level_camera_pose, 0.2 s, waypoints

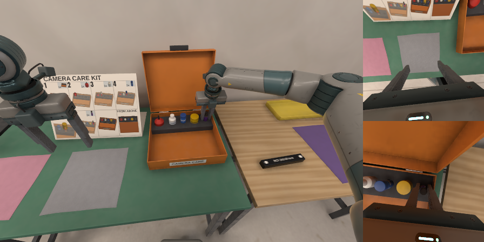R 127 507 561, -2 98 20, 99 0 10, 26. L -338 358 269, 0 100 0, 99 0 17, 96. Base. Head 0 44. Camera 562, 0 69 72, 100 0 0
R532627390498598520599500510026 L415589317500600500599500517096 B500500500 E500500

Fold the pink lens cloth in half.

R531617390498598520599500510035 L415593322501600499594499534093 E499499
